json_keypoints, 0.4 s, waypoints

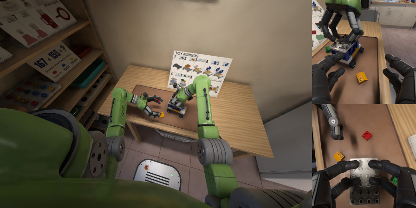R 548 15 107, 11 46 -88, 98 -21 2, 16, tips 19 -16 130, 18 16 130, -18 17 129, -18 -15 128. L 458 97 116, 13 -90 -41, -99 -14 0, 87, tips 18 52 147, 18 -52 147, -18 -52 147, -18 52 147. Base. Head 15 56. Camera 97 19 697, 55 15 -82, 26 -96 0
{"right": {"points": [534.5, -39.8, 213.1, 530.7, 19.0, 107.0, 565.7, 11.5, 107.7], "thumb": [18.5, -15.8, 130.4], "index": [18.4, 16.1, 130.3], "middle": [-18.4, 16.7, 128.7], "ring": [-18.4, -14.6, 128.1]}, "left": {"points": [441.9, 205.0, 164.4, 404.5, 88.9, 115.4, 510.8, 104.2, 115.8], "thumb": [18.4, 51.8, 146.7], "index": [18.4, -51.6, 146.8], "middle": [-18.4, -51.6, 146.5], "ring": [-18.4, 51.9, 146.8]}, "base": [0.0, 0.0, 0.000], "head": [0.266, 0.970]}

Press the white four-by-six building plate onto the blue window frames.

{"right": {"points": [533.9, -40.4, 198.8, 527.8, 19.6, 93.5, 562.9, 12.3, 93.4], "thumb": [18.5, -15.7, 130.4], "index": [18.4, 16.2, 130.2], "middle": [-18.4, 15.7, 134.2], "ring": [-18.4, -18.6, 135.1]}, "left": {"points": [443.6, 205.1, 164.1, 406.1, 89.0, 115.1, 512.5, 104.3, 115.3], "thumb": [18.4, 52.2, 146.7], "index": [18.4, -51.9, 146.8], "middle": [-18.4, -52.0, 146.5], "ring": [-18.4, 51.9, 146.7]}, "base": [0.1, 0.0, 0.000]}
